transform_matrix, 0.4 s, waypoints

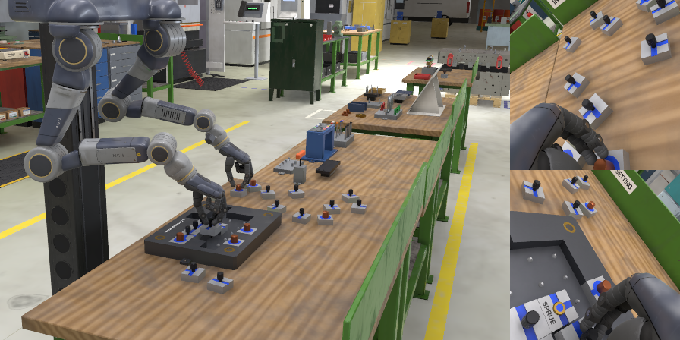R 372 -76 70, 5 2 -100, 83 56 5, 5, tips 15 36 124, 24 56 126, 6 56 126, -10 43 56, -22 42 51. L 275 341 43, 0 0 -100, -94 -34 0, 16, tips 15 -31 125, 24 -61 126, 6 -62 126, -10 -40 66, -22 -39 59. Base. Camera 1036 -1453 640, -35 90 -27, 93 37 2
right matrix: -0.557 0.829 0.047 0.372 0.831 0.557 0.016 -0.076 -0.013 0.048 -0.999 0.070; gripper: 0.005; thumb: 0.015 0.036 0.124; index: 0.024 0.056 0.126; middle: 0.006 0.056 0.126; ring: -0.010 0.043 0.056; little: -0.022 0.042 0.051
left matrix: 0.340 -0.940 0.000 0.275 -0.940 -0.340 0.003 0.341 -0.003 -0.001 -1.000 0.043; gripper: 0.016; thumb: 0.015 -0.031 0.125; index: 0.024 -0.061 0.126; middle: 0.006 -0.062 0.126; ring: -0.010 -0.040 0.066; little: -0.022 -0.039 0.059
base: 0.000 0.000 0.000

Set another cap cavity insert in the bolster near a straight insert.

right matrix: -0.558 0.829 0.046 0.370 0.830 0.558 0.015 -0.074 -0.013 0.047 -0.999 0.055; gripper: 0.000; thumb: 0.016 0.046 0.121; index: 0.023 0.050 0.123; middle: 0.006 0.051 0.123; little: -0.021 0.041 0.052
left matrix: 0.340 -0.940 0.001 0.274 -0.940 -0.340 0.004 0.342 -0.003 -0.002 -1.000 0.034; gripper: 0.000; thumb: 0.015 -0.037 0.123; index: 0.023 -0.055 0.124; middle: 0.007 -0.058 0.124; ring: -0.010 -0.041 0.066; little: -0.021 -0.039 0.059
